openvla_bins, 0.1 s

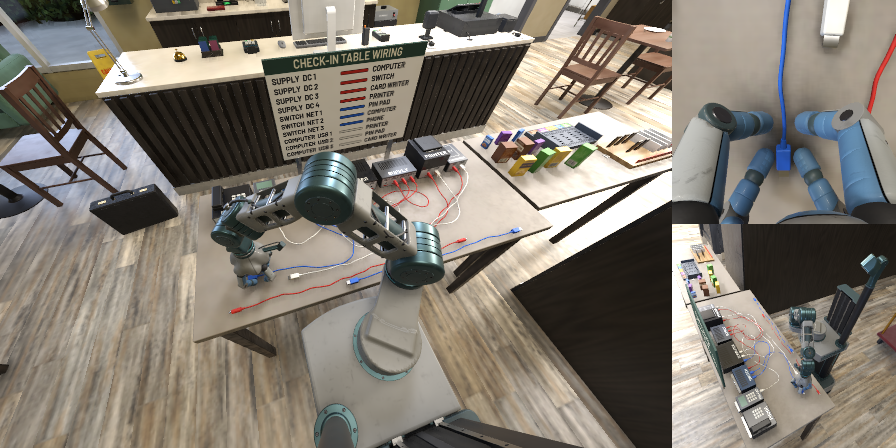R -255 166 745, -2 59 81, -46 71 -53, 37, tips 0 -28 157, 28 0 157, 0 28 158, -28 0 157. Base. Head -17 54. Camera 719, 0 -59 -81

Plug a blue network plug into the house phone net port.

128 128 128 128 128 128 49 128 128 128 128 128 128 128 128 128 128 128 128 128 128 128 128 128
